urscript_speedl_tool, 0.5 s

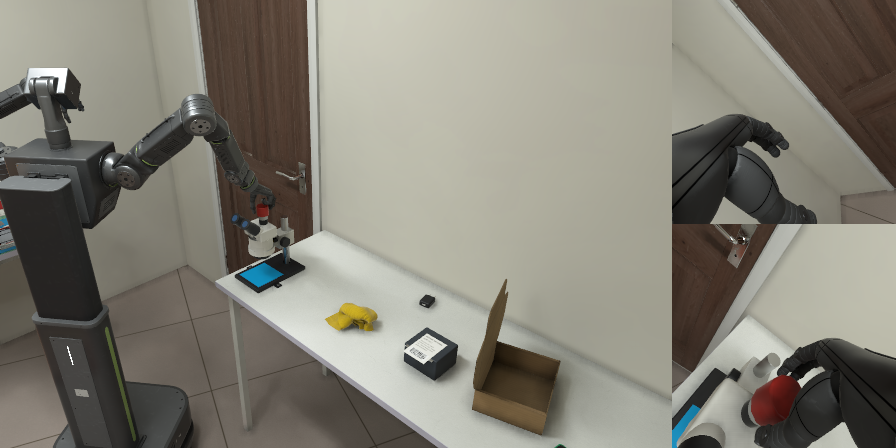R -272 867 1746, -2 100 0, 77 1 63, 52, tips 12 7 105, 20 71 105, 5 71 105, -8 34 55, -18 32 50. L -1019 604 2046, 11 94 32, -28 34 -90, 64, tips 12 -1 105, 20 -78 105, 5 -78 106, -8 -33 55, -18 -33 49. Base. Camera 1156, 0 47 88, 100 0 0

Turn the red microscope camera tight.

speedl(in_tool([-0.001, 0.000, -0.001, 0.01, -0.01, -1.94]), a=5) # right
rq_move(92) # right
set_thumb([0.000, 0.000, 0.000]) # right
set_index([0.000, 0.000, 0.000]) # right
set_middle([0.000, 0.000, 0.000]) # right
set_ring([0.000, 0.000, 0.000]) # right
set_little([0.000, 0.000, 0.000]) # right
speedl(in_tool([0.001, 0.000, 0.000, 0.00, 0.00, 0.00]), a=5) # left
rq_move(51) # left
set_thumb([0.000, 0.000, 0.000]) # left
set_index([0.000, 0.000, 0.000]) # left
set_middle([0.000, 0.000, 0.000]) # left
set_ring([0.000, 0.000, 0.000]) # left
set_little([0.000, 0.000, 0.000]) # left
set_base([0.000, 0.000, 0.000])
